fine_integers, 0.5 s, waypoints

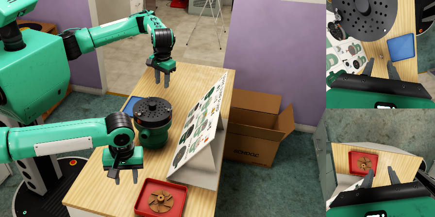R 687 -216 179, 1 0 -100, -86 -50 -1, 42. L 568 263 212, 0 0 -100, -96 26 0, 40. Base. Camera 1014 -630 873, -34 70 -63, 89 45 1
68674,-21573,17913,-27183,15618,-131,4238,56819,26308,21197,-19042,24976,28,3955,0,0,0

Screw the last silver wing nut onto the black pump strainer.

68701,-21584,17914,-27232,15527,-14,4238,56741,32376,8794,-26425,16997,27,3955,-10,-18,5
